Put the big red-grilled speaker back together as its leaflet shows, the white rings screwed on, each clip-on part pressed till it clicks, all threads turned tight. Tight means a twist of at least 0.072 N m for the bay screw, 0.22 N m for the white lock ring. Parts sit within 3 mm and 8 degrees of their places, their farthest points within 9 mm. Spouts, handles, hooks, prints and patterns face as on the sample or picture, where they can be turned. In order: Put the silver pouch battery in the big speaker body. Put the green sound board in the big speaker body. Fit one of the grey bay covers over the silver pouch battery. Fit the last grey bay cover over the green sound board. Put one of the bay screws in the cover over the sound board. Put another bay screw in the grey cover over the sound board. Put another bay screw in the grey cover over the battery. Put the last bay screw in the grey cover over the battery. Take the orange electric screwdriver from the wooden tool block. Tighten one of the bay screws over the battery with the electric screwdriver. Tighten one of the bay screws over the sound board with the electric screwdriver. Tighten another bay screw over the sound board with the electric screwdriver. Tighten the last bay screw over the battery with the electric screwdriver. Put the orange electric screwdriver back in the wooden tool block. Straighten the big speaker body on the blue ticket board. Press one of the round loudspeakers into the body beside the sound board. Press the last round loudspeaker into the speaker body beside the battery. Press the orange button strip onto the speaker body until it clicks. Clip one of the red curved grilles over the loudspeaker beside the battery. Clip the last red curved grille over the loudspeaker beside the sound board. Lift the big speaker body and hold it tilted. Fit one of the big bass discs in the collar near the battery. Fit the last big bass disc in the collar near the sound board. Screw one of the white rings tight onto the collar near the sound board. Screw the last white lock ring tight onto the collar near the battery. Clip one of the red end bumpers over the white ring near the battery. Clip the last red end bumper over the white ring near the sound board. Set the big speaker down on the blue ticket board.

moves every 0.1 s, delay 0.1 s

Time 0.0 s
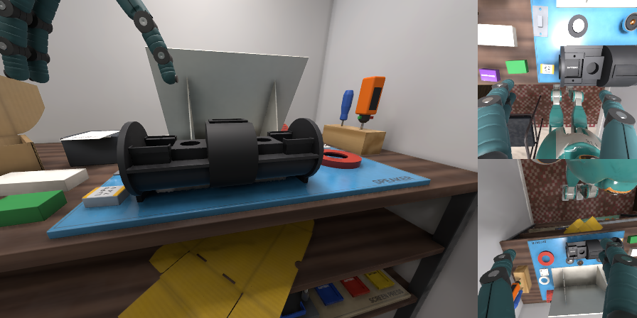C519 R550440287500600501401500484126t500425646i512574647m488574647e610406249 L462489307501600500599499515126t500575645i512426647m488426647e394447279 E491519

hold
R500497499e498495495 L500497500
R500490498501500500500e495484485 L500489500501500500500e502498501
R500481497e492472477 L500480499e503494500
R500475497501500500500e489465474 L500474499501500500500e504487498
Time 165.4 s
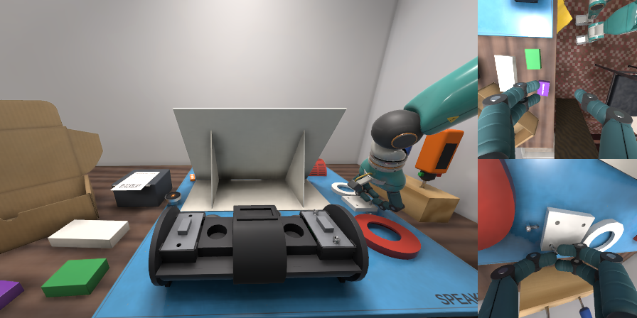C519 R593561349532588536467474591000t500490630i512508631m488504630e607458285 L427523282500600500500500400053t500536646i512465646m488466647e372457231 E491519

R500500498507500495500
R500499499506500495500
R500500499504500496500
hold
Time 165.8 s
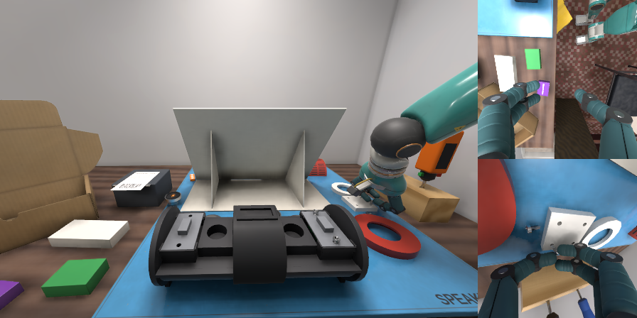C519 R593561349539581544465468588000t500490630i512508631m488504630e606460285 L427523282500600500500500400053t500536646i512465646m488466647e372457231 E491519

R500500500
hold
hold
R500500500503500498500
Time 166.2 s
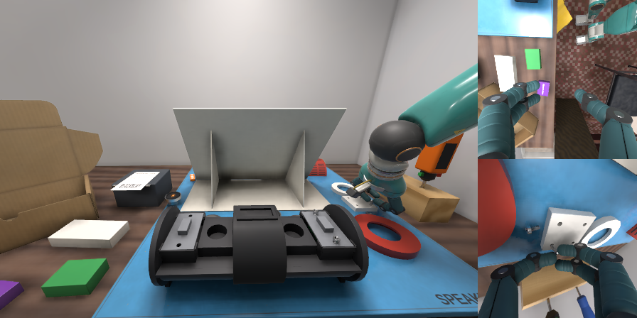C519 R593561348540580545465468588000t500490630i512508631m488504630e606460286 L427523282500600500500500400053t500536646i512465646m488466647e372457231 E491519

R499500500505500495500
R499500499506500494500
R499499499507500494500
hold
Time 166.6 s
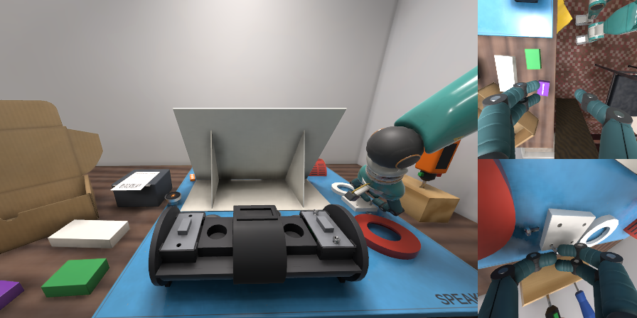C519 R593560348545574551463464585000t500490630i512508631m488504630e604462287 L427523282500600500500500400053t500536646i512465646m488466647e372457231 E491519

R500500500
hold
hold
R499500500503500497500
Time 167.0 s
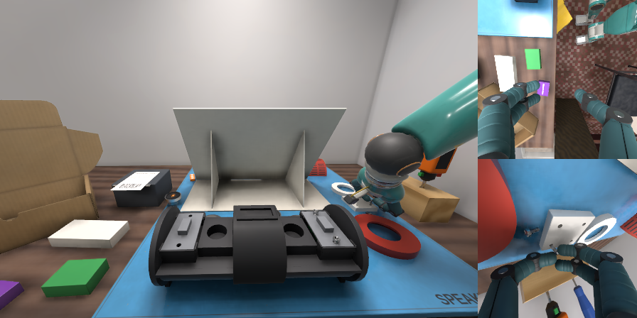C519 R593560348546572552462463585000t500490630i512508631m488504630e604462287 L427523282500600500500500400053t500536646i512465646m488466647e372457231 E491519

R499501499506500494500
R499501499507500494500
R499501499507500494500
R499500499505500496500
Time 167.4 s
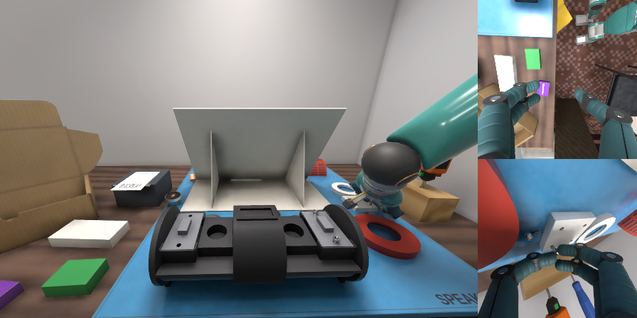C519 R593560348551563558459459581000t500490630i512508631m488504630e601465289 L427523282500600500500500400053t500536646i512465646m488466647e372457231 E491519

hold
hold
hold
hold
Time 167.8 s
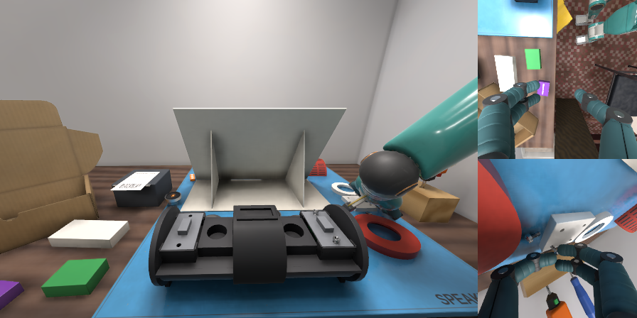C519 R593560348553560560458457580000t500490630i512508631m488504630e601466290 L427523282500600500500500400053t500536646i512465646m488466647e372457231 E491519

R500501499499501500500
hold
R500500499
R499500498
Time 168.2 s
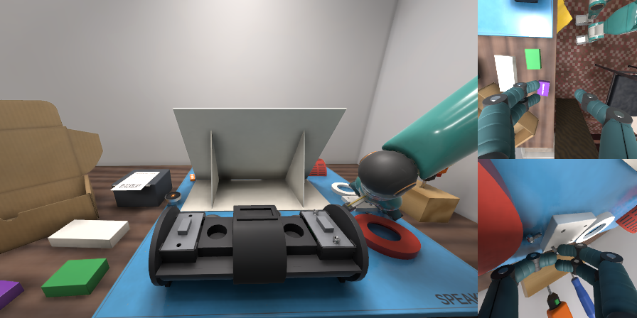C519 R593560348553561559459458581000t500490630i512508631m488504630e600466290 L427523282500600500500500400053t500536646i512465646m488466647e372457231 E491519

hold
hold
hold
R500500500500499500500t500501499i500498499
